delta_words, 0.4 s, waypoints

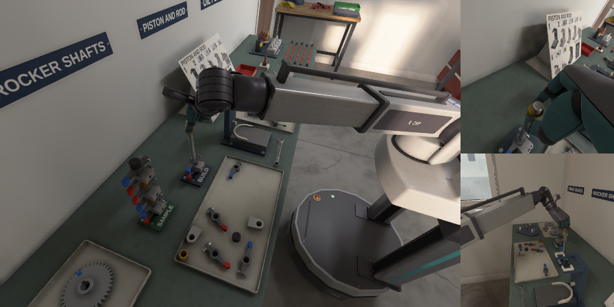R -107 393 487, -36 93 0, 0 0 100, 2, tips 15 32 121, 15 65 123, 7 32 71, -8 28 66, -16 30 57. Base. Camera 624, 3 72 69, 100 -4 0

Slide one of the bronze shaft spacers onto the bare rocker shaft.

R down 89 tipaway 0 close 2t501511497i502489497m500500500r500500499l500500500 B500500500
